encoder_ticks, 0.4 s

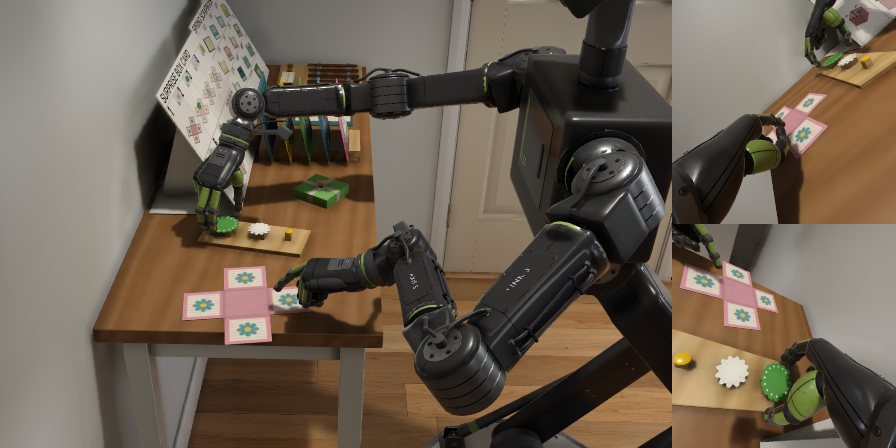R joints 68 30 -60 51 93 -65 -51, 638 -201 845, 2 2 -100, 50 87 3, 76, tips 15 1 125, 24 92 126, 6 93 126, -10 40 66, -22 39 60. L joints 57 38 -91 123 -1 -75 84, 458 60 819, 35 -7 -93, -91 19 -36, 0, tips 33 -78 95, 29 -110 121, 5 -40 64, -10 -38 58, -22 -37 55. Torso joints 377. Base. Camera 419 1108 1626, 0 -85 -52, -100 -1 2
2823,2392,1362,2631,3102,1309,1470,76,15,1,125,24,92,126,6,93,126,-10,40,66,-22,39,60,2694,2482,1018,3451,2035,1193,3007,0,33,-78,95,29,-110,121,5,-40,64,-10,-38,58,-22,-37,55,377,0,0,2048

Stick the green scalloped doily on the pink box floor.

2821,2370,1363,2602,3099,1316,1458,77,15,1,125,24,92,125,6,92,126,-10,41,66,-21,39,59,2694,2482,1018,3451,2035,1193,3007,0,33,-78,95,29,-111,121,5,-40,64,-10,-38,58,-21,-38,55,377,0,0,2048
